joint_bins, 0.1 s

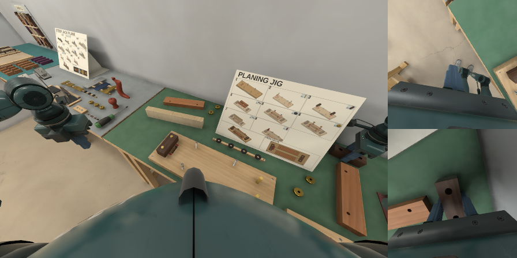R joints 66 77 -87 56 97 -70 -72, 388 -653 17, 1 0 -100, 77 -64 1, 39. L joints 68 82 -71 118 86 -90 46, 366 380 131, 0 1 -100, 18 -98 -1, 0. Torso joints 434. Base. Head 0 49. Camera 107 0 509, 66 0 -75, 0 -100 0

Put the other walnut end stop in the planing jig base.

131 131 129 132 126 124 130 68 128 128 128 128 128 128 128 0 128 128 128 128 128 128
